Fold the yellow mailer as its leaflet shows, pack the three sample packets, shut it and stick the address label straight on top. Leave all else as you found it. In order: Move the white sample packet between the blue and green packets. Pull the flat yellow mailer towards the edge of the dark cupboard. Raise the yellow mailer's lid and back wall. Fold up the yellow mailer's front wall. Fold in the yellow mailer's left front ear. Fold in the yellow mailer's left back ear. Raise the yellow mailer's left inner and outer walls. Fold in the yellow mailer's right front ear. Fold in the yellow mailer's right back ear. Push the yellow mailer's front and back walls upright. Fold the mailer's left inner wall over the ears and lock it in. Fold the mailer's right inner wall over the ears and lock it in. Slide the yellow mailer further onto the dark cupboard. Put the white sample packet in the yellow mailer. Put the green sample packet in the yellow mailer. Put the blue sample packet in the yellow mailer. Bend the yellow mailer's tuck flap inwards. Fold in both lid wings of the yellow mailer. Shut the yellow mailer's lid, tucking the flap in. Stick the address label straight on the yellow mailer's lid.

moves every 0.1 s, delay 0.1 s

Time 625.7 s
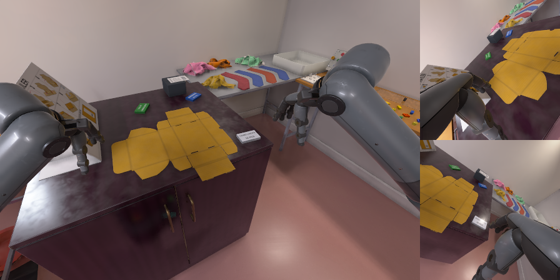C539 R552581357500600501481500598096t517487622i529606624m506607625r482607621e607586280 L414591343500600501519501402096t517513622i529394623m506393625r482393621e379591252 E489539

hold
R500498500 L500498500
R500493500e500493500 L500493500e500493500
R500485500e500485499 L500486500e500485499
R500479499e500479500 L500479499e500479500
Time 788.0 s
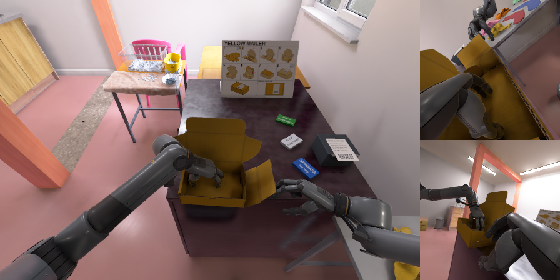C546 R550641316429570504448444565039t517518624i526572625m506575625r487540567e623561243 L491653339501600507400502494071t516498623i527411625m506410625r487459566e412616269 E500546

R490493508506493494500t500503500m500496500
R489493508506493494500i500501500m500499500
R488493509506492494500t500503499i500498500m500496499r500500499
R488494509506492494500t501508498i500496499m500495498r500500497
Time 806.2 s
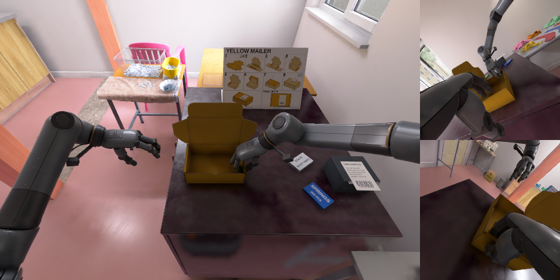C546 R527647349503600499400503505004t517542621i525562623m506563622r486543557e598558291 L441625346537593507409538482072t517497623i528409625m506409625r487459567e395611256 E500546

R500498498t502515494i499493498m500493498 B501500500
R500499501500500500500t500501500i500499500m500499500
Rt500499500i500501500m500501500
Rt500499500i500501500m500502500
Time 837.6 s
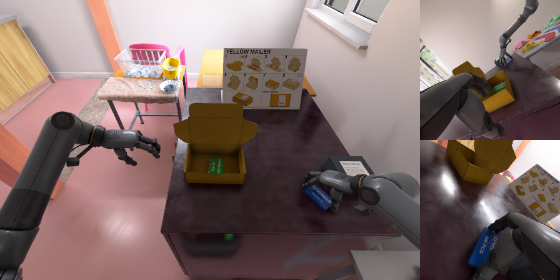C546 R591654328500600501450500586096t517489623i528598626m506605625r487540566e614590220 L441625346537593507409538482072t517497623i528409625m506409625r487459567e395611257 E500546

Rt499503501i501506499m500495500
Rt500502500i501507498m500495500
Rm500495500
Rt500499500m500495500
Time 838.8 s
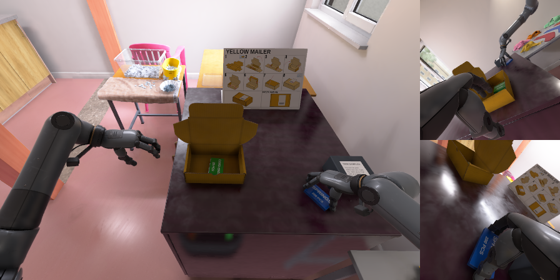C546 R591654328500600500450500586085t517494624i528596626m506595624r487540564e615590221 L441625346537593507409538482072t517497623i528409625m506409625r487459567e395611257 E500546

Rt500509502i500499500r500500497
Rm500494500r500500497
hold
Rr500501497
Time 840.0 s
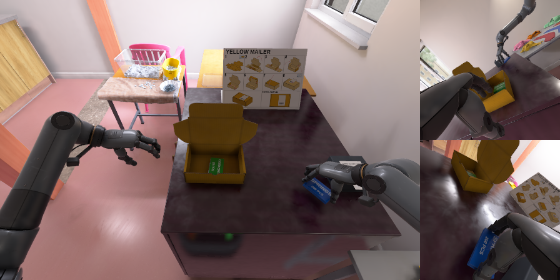C546 R586644331500600501442500581084t517494624i528595627m506594624r487542557e617587225 L441625346537593507409538482072t517497623i528409625m506409625r487459567e395611257 E500546

R469483517499482501500
R468483516500483501500
R468484516501483500500
R468484516500483500500
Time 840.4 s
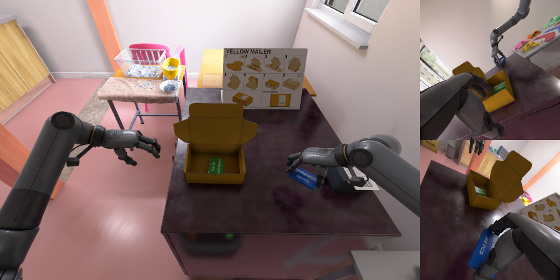C546 R572637338500600500423500563084t517494624i528595627m506594624r487542557e617587239 L441625346537593507409538482072t517497623i528409625m506409625r487459567e395611257 E500546

R468483517500483501500
R467484517500483501500
R465486516500484500500
R463489514500486500500
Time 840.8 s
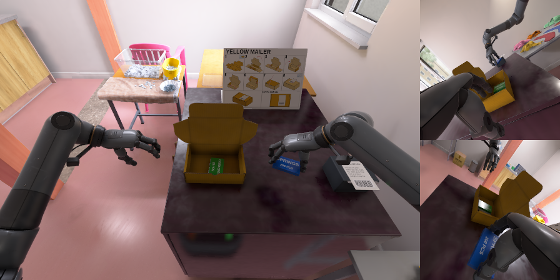C546 R558629345500600500409500541084t517494624i528595627m506594624r487542557e613589255 L441625346537593507409538482072t517497623i528409625m506409625r487459567e395611257 E500546

R462492512500489501500
R461495510501491501500
R459499509501493500500
R457502507500495500500
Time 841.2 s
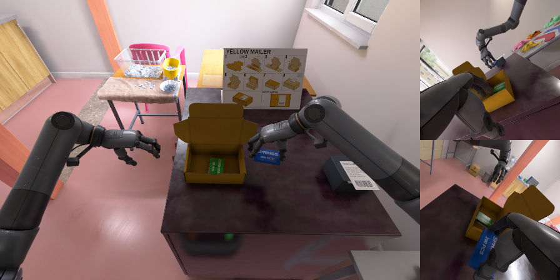C546 R541626351500600500403500523084t517494624i528595627m506594624r487542557e605591270 L441625346537593507409538482072t517497623i528409625m506409625r487459567e395611257 E500546

R455503506500497500500
R454504506500498500500
R454505506501497501500
R454506506501497501500
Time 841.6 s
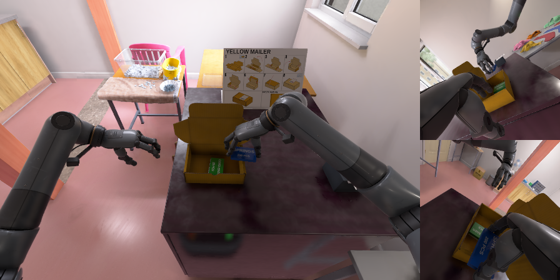C546 R521627354501600499402501517084t517494624i528595627m506594624r487542557e595594281 L441625346537593507409538482072t517497623i528409625m506409625r487459567e395611257 E500546

R459510505500498500500
R467515504500498500500
R480525502
R492531500
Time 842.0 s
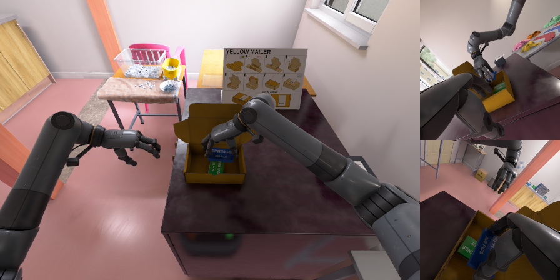C546 R504632356501600499401501513084t517494624i528595627m506594624r487542557e583596288 L441625346537593507409538482072t517497623i528409625m506409625r487459567e395611257 E500546

R499529499
R501522500
R500512499
R500504499
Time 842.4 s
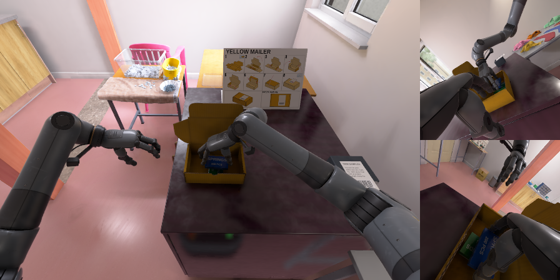C546 R501644357500600500401500513084t517494624i528595627m506594624r487542557e580600287 L441625346537593507409538482072t517497623i528409625m506409625r487459567e394611257 E500546

hold
hold
Rt500507501i501502499m500496500r500501500
Rt500502500i500501500m500499500r500501500
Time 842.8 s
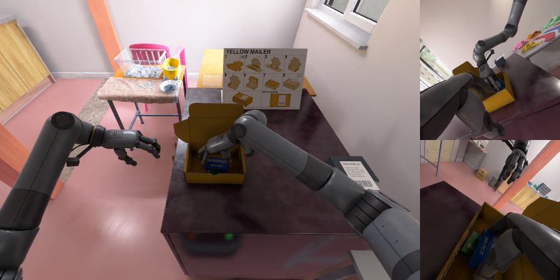C546 R501645357500600500401500513084t517494624i528595627m506594624r487542557e580600286 L441625346537593507409538482072t517497623i528409625m506409625r487459567e395611257 E500546

Rt500499500m500501500r500499500
Rt500499500i500501500m500501500r500499500
Rt500499500i500502500m500502500
Rt500499500i500503499m500503500
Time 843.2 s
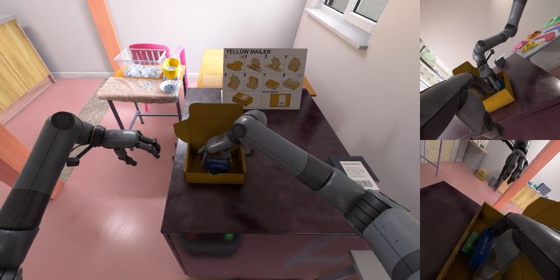C546 R502645357500600500401500513088t517492623i528597626m506596624r487542557e581600286 L441625346537593507409538482072t517497623i528409625m506409625r487459567e395611257 E500546

Rt500496499i500504499m500506500r500500502
Ri501507498m500509500r500499505
Ri501507498r500499505
Rr500499506
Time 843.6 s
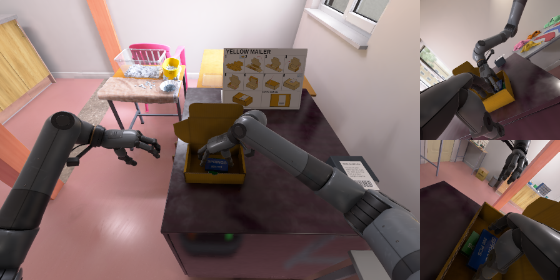C546 R502645357500600500401500513096t516489622i529601625m506604625r487541560e581600286 L441625346537593507409538482072t517497623i528409625m506409625r487459567e395611257 E500546

Ri500502499r500499505
hold
R500497500i500502499r500500502
R500483500
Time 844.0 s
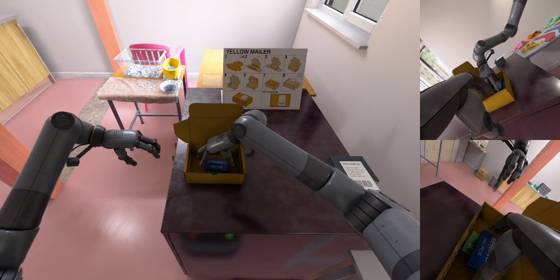C546 R502645357500600500401500513096t516488622i529601625m506606624r487540566e581600286 L441625346537593507409538482072t517497623i528409625m506409625r487459567e395611257 E500546

R500468500
R501464499501502501500
R502468498501505502500
R504472495501510504500
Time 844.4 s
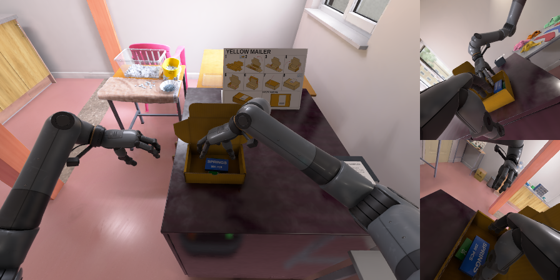C546 R502632356499600501401499515096t516488622i529601625m506606624r487540566e583597288 L441625346537593507409538482072t517497623i528409625m506409625r487459567e395611257 E500546

R506474493502513505500
R506476493502514506500
R506478493502515506500
R506479493502515506500
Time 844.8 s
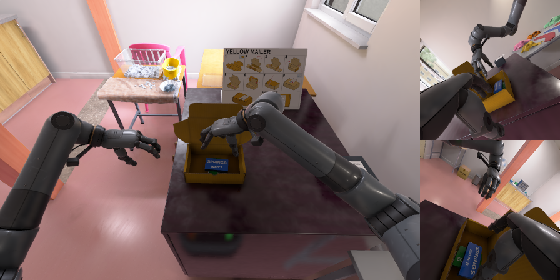C546 R504621354492600505407490534096t516488622i529601625m506606624r487540566e589598283 L441625346537593507409538482072t517497623i528409625m506409625r487459567e394611257 E500546

R506479493502515506500
R505479492502515506500
R505480493502514505500
R503487496501508503500
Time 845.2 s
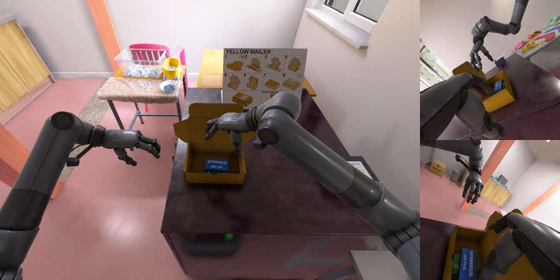C546 R506611350484598511418481554096t516488622i529601625m506606624r487540566e594600275 L441625346537593507409538482072t517497623i528409625m506409625r487459567e395611257 E500546

hold
hold
hold
hold
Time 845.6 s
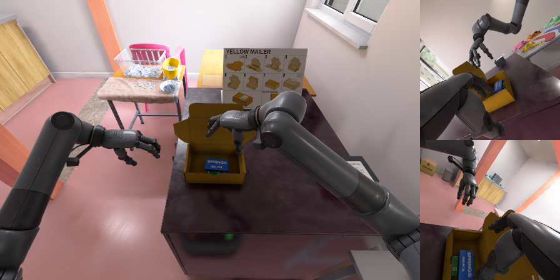C546 R506609350483598512421479558096t516488622i529601625m506606624r487540566e594601274 L441625346537593507409538482072t517497623i528409625m506409625r487459567e395611257 E500546

hold
R501493499502506501500t500504501i500497499m500494500 L520505503500503501500t500493500i499506500m500505500
R502486500504513503500t500510501i499491499m500489500 L540511507500506503500t500487500i499512500m500511500
R504483500504515504500t500510501i499490499m500488500 L548513509499507503500t500487500i499512500m500512500
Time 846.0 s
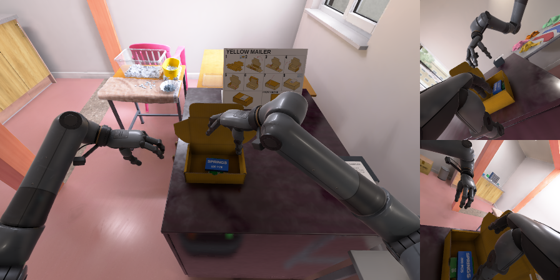C546 R507607350483597515425477563093t517491623i528599625m506602624r487540566e595602273 L447627347536593506408537485065t517494623i527413625m506412625r487459567e396611258 E500546

R504483500504515503500t500512500i499490500m500488500 L547512509500507503500t500488500i499512500m500512500
R502483501504515503500t500512500i499488500m500488500 L545512508500507503500t500501500i500501500m500501500
R501482502505516503500t500513500i499487500m500488500 L540513507500506503500t501492500i500504500m500504499r500500499
R500483504505516503500t500513500i499488500m500488500 L528518505500504504500t500501500m500503500r500501500
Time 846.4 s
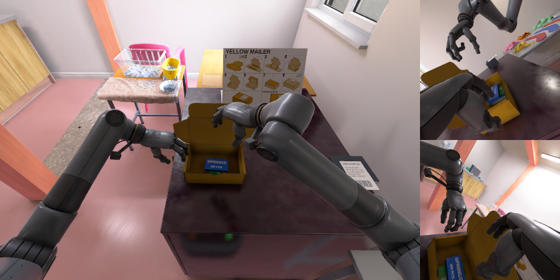C546 R508599351482595526444469576062t517506623i527583625m506586624r487540566e593605271 L467632351532595501405532495045t517484623i526423625m506422625r487459566e403612268 E500546

R500485506505515503500t500512500i499490500m500488500 L515523502500502504500t500497500i500505500m500505500
R499488510505514502500t500510500i500495500m500495500 L507525500501500504500t500499500i500501500m500501500
R498490514505513502500t500502500i500497500m500495500 L504523500501500504500t501483497i499507499m500507498r500500498
R497492518505513502500t500502500 L501515499500500503500t500499500i500502500m500502500r500499500
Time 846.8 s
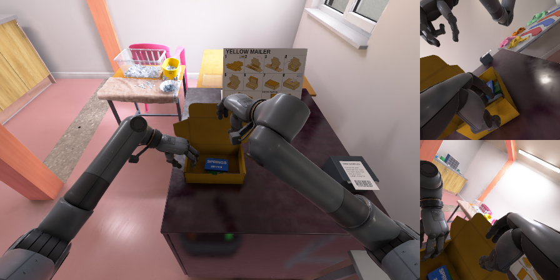C546 R508593355485592537464460584037t517520624i526573625m506574625r487540566e588607273 L473642352526597501403526498036t517480623i526427625m506427624r487460566e408612272 E500546

R496493521505513501500m500499500 Lt500497500i500503500m500503500
R496493523505514501500t501512498i500494499m500495499r500500498 L500500500t499505501i500498500m500499501r500500501
R495492524505514501500t500501500i500499500m500499500r500500501
R495493524505514501500t501508499i500496499m500495499r500500499 L500500500
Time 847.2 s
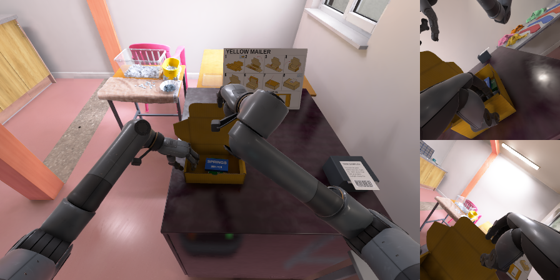C546 R507589365492589546483453587027t517525623i526569624m506570624r487540565e580608279 L474645352524597500403524498029t517476623i526430624m506430624r487460566e409613272 E500546

R496496523505513501500t500497501i500503501m500502501r500500501
R498504517504509500500
R498512509503505500500e497501501
R500517504
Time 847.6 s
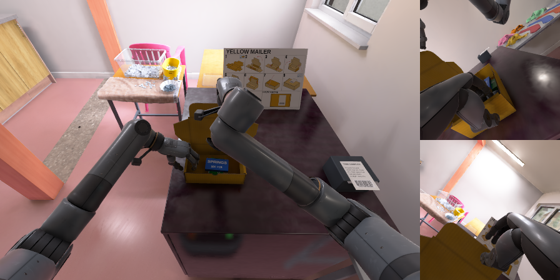C546 R505589373499585552497448585030t517524624i526571625m506571625r487540566e572607284 L474645352524597500403524497031t517477623i526429624m506429625r487460566e409613272 E500546

R501520501
R500514500500500500500t500499500
hold
hold
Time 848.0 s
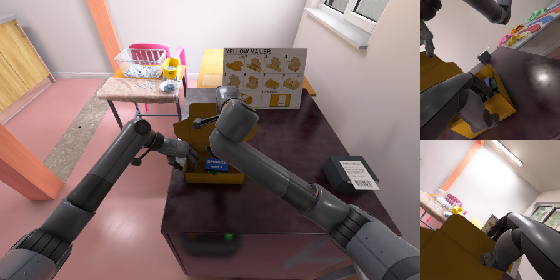C546 R505596374500585553499447585032t517523624i526571625m506571625r487540566e573609282 L474645352524597500403524497031t517477623i526429624m506429625r487460566e409613272 E500546

hold
Rt500503500i500495500m500496500 Lt500497500i500501500m500503500
Rt500505500i499493500m500494500 Lt500495500i500504500m500505500
Rt500505500i499493500m500494500 Lm500505500
Rt500505500i499493500m500494500 Lt500496500i500504500m500505500
